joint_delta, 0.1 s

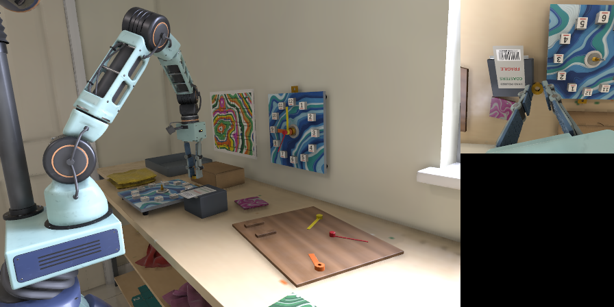R joints 8 33 47 102 -29 57 -147, 459 220 129, 1 -1 -100, -30 95 -1, 27. Torso joints 307. Base. Camera -68 -820 404, 54 82 -18, 83 -56 -7

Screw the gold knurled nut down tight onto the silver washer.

R442525534485473513447473 B500500500
